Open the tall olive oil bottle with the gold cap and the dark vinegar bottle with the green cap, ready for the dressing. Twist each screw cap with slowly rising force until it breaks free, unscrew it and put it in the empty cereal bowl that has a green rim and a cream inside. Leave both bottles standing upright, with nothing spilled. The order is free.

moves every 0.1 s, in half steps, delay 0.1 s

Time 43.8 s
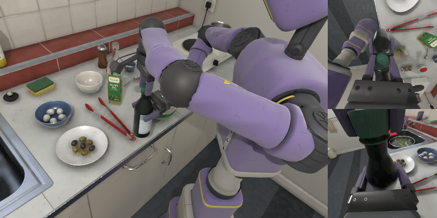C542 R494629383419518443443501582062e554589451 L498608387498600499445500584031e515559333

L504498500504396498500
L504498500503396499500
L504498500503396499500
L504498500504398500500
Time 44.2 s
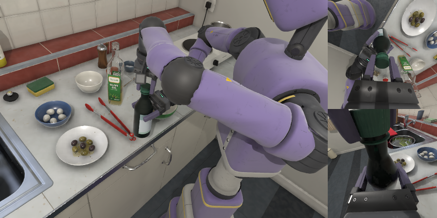C542 R494629384420518443443502582062e554588451 L498609387499600498402499520031e516558333

L504496500504398500500
L504496500506396499500
L504498500506396499500
L502498501504398500500
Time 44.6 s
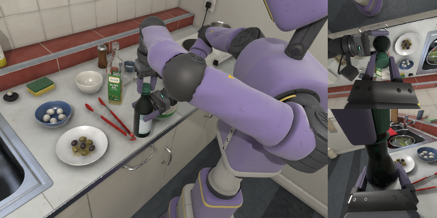C542 R494629384420518444443501582062e554588451 L499608387499600498417498445031e516556334

L502498501504398500500
L502496501504398500500
L503496502504396500500
L502498501504396500500
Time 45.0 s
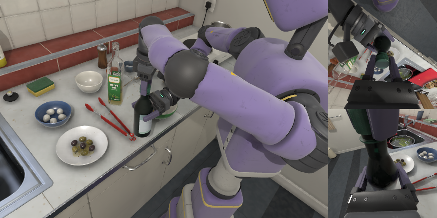C542 R494629384419518444443501582062e554588451 L499608387500600497480498402031e517555334

L502498501503398502500
L503498499505396503500
L503496499505396503500
L503496499503400502500e507486507
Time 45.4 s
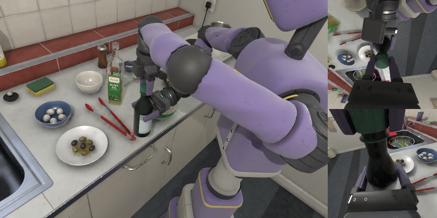C542 R494629383419518444443499582062e554589451 L499608387501600498556498417031e517553335

L502496501503412502500
L501496498502428501500
L502494497500448500500
L504494498500468500500
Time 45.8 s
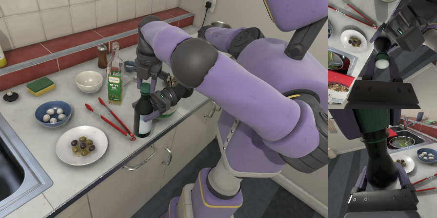C542 R494629383419517444443500582062e554589451 L499608387501600500595499470031e519550335

L504496498500484500500
hold
hold
L503502495
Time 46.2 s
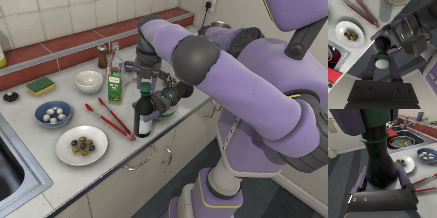C542 R494629383419517443443500582062e554589451 L499607387501600500599499486031e519549336

L503504495502500501514
hold
hold
L504498498
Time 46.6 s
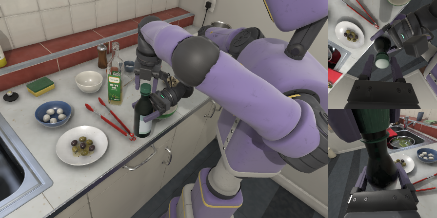C542 R494629383419518443443500582062e554589451 L499608387501600501599499486044e519549335

L504496498
L504482498
L504468498
L505458496
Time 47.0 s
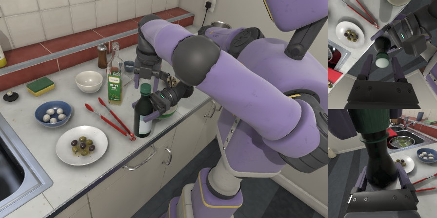C542 R494629383419518444443500582062e554589451 L499606388501600501599500486045e519548335

R503496499500502500500 L505454496500500500524
R503496514500506500500 L503464495
R503498533500510500500 L502474497
R502498558500516500500 L504488498
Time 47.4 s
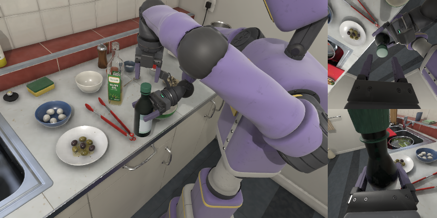C542 R495629385418518445444500583062e554588451 L499597387501600501599499486050e521545335

R502498579502522501500
R504498592502526501500 L505498496
R504498599500530500500
R505498602502532501500
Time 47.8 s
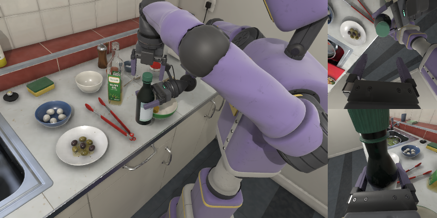C542 R495629401411518458458500591062e560582454 L499596388501600500599499486068e521544335

R503498601502532501500
R501498600500534500500
R502498598500536500500
R503500594502536501500
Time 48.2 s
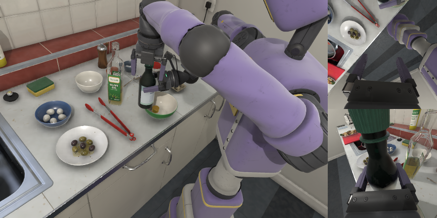C542 R495629424403518481481499598062e565575456 L499596387501600500599499486068e521544335

R502500588502534501500
R501500585500534500500
R502502584500536500500
R503502582500536500500
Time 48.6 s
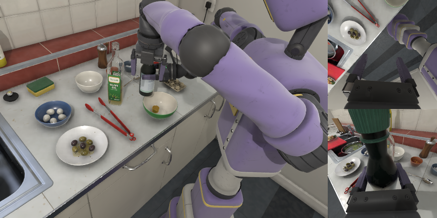C542 R495630445402518506506499600062e566573456 L499596387501600500599499486068e521544335

R504508578500534500500
R505530564500530500500
R505552545500522500500
R504560524500512500500
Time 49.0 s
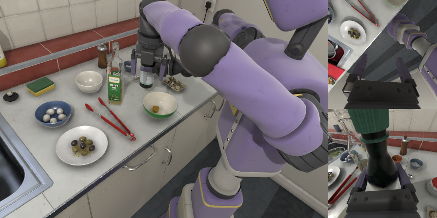C542 R495634462406518530530499595062e565576456 L499596387501600500599499486068e521544335

R504558505
R505546496
R505532496e481528488
R505522496
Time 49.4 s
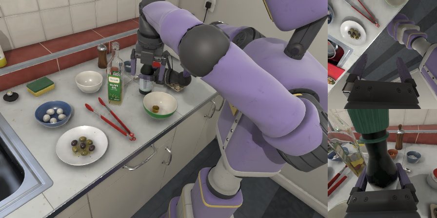C542 R495646465408517535535499594062e560586453 L499596387501600500599499486068e521544335

R502516497
R502510497
hold
hold
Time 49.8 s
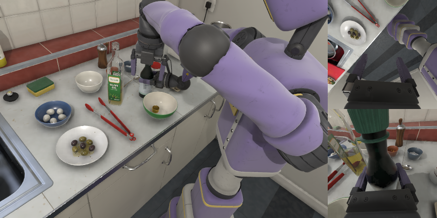C542 R495651465408518535535499594062e558590451 L499596387501600500599499486068e521544335

hold
R502498497500500500510
hold
hold
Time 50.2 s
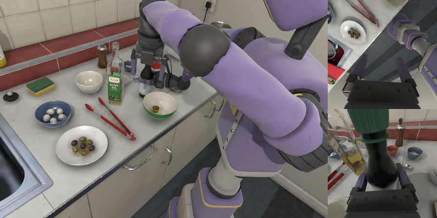C542 R495651465408518535535499594062e558590451 L499596387501600500599499486068e521544335

hold
R507490497499500497500
R513478494498500492500
R520462494494502487500
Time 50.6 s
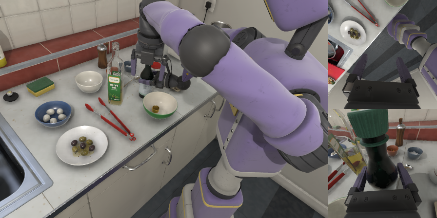C542 R495650465408519535535499594068e559589452 L499596387501600500599499486068e521544335

R524450491491502480500
R522448490490504475500
R518452494486506473500
R511460497484508469500
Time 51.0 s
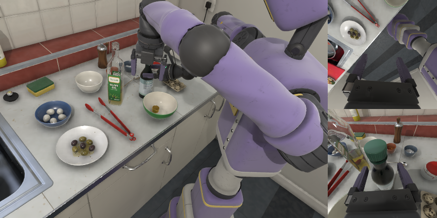C542 R500641464413534536538499593068e565575456 L499596387501600500599499486068e521544335

R506468499484510469500
R506472499484510469500
R504474500484510469500
R504474500483510471500
